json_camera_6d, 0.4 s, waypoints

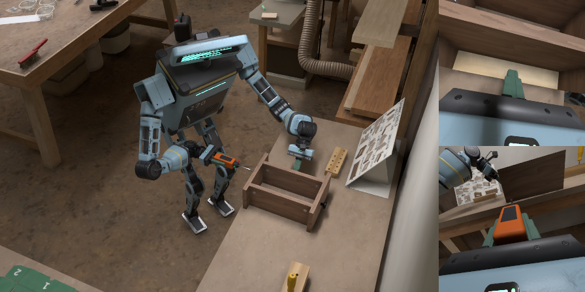R 30 75 2163, 87 28 -41, -49 62 -61, 42. L 353 122 1999, -22 96 18, -89 -27 37, 0. Base. Camera 2312, -5 -73 -68
{"right": {"position": [0.030, 0.075, 2.163], "rotation": [-0.080, -0.731, -0.678, -0.492, 0.620, -0.611], "gripper": 0.042}, "left": {"position": [0.353, 0.122, 1.999], "rotation": [-0.408, 0.080, -0.909, -0.887, -0.270, 0.374], "gripper": 0.000}, "base": [0.000, 0.000, 0.000]}

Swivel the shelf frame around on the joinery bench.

{"right": {"position": [-0.068, 0.125, 2.115], "rotation": [-0.085, -0.733, -0.675, -0.491, 0.621, -0.611], "gripper": 0.032}, "left": {"position": [0.353, 0.050, 1.962], "rotation": [-0.545, 0.107, -0.832, -0.816, -0.296, 0.497], "gripper": 0.000}, "base": [0.000, 0.000, 0.000]}
